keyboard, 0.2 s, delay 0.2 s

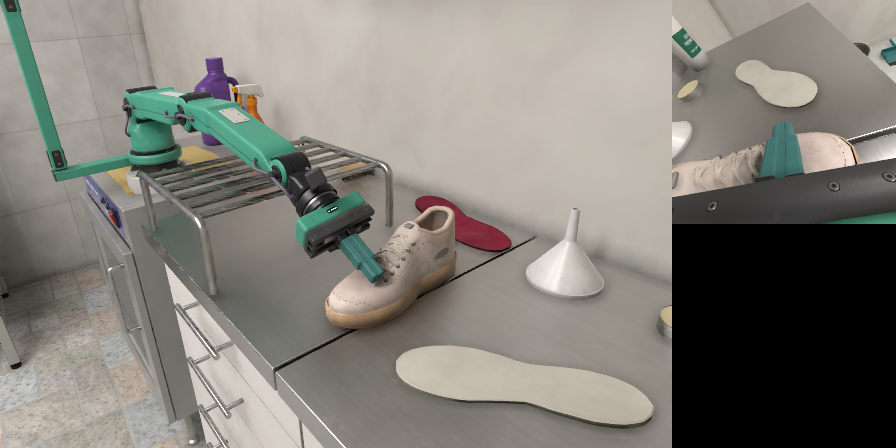R 35 349 586, 55 49 -68, -82 15 -55, 0. Camera 426, -2 42 91, 100 5 0

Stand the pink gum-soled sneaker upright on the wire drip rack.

> r6 s1
